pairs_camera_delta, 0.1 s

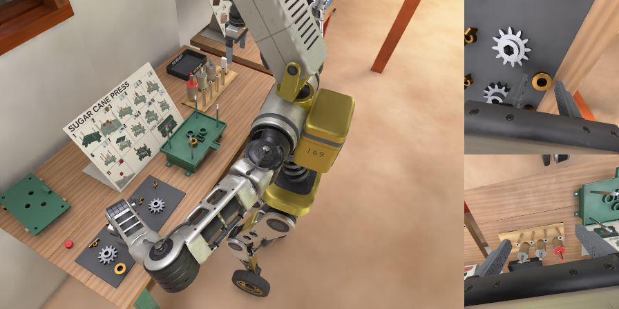R 15 -399 1159, -5 61 79, -43 70 -57, 110. L -305 283 946, -5 61 79, 95 28 -16, 48. Base. Camera 975, 5 -61 -79

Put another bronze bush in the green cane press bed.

R: position x=+0 y=+0 z=+0 | L: position x=+1 y=+4 z=+6 rotation rx=+0.2 ry=+0.1 rz=+0.3 | base forward=+0 left=+0 turn_left=+0.0
